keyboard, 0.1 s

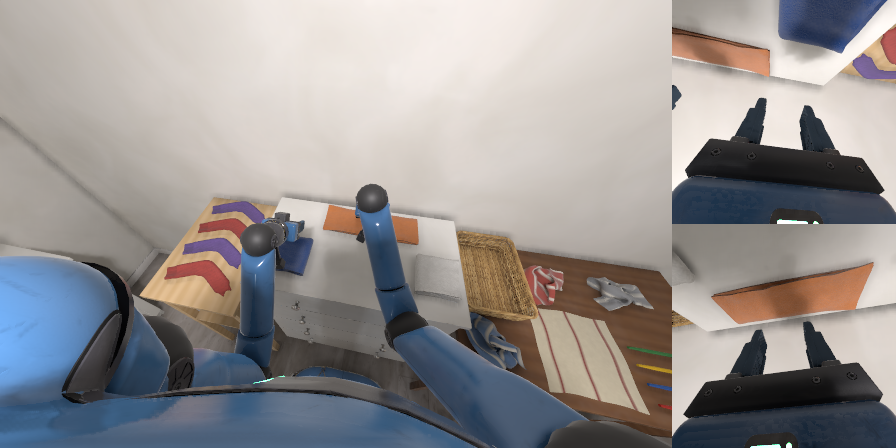R 121 581 492, 17 86 48, -97 6 23, 53. L -141 558 445, 14 67 73, -98 0 19, 48. Base. Head 11 52. Camera 1154, 0 78 62, 100 1 0

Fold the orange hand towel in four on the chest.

B 2 19 0.0
